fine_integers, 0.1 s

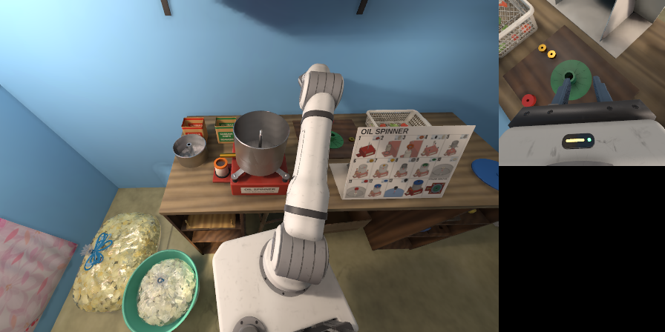R 572 -396 116, -52 -41 -75, -61 79 -1, 43. Base. Camera -4 132 689, 59 -15 -80, -24 -97 0
57243,-39590,11575,7904,-23152,3051,4327,0,0,0

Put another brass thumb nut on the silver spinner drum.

55899,-44942,10662,8513,-22680,3465,4327,0,0,0
